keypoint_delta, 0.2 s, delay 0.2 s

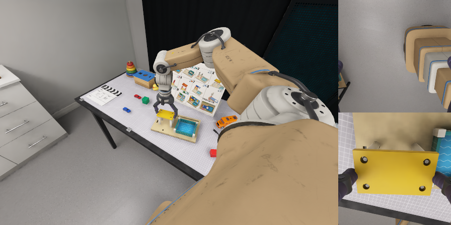R -18 529 516, 1 100 1, 94 0 -34, 90, tips 0 -53 146, 0 53 147. L -522 248 -107, 0 100 0, 64 0 77, 126, tips 0 75 146, 0 -74 147. Base. Head -50 45. Camera 1383, 0 71 71, 100 0 0

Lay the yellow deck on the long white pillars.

R500511500515499494486499505t500524498i500465496 L500500500500500500500500500 B500500500 E501500
